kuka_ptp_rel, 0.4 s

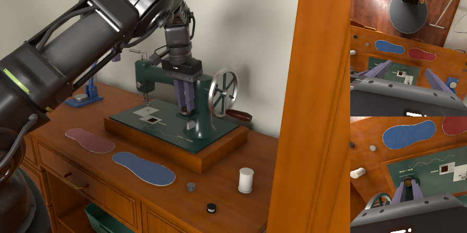R joints 0 52 28 69 -49 67 37, 655 -70 163, 17 0 -98, 0 100 0, 21. L joints -44 25 -34 85 -6 78 14, 515 126 313, 0 0 -100, 0 100 0, 110. Torso joints 558. Camera -31 -630 515, 69 61 -40, 66 -75 -1

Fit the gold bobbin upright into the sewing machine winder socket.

R: PTP_REL {A1 0.07, A2 0.02, A3 -0.04, A4 0.08, A5 -0.02, A6 -0.12, A7 -0.01}
R: GRIP(33.2)
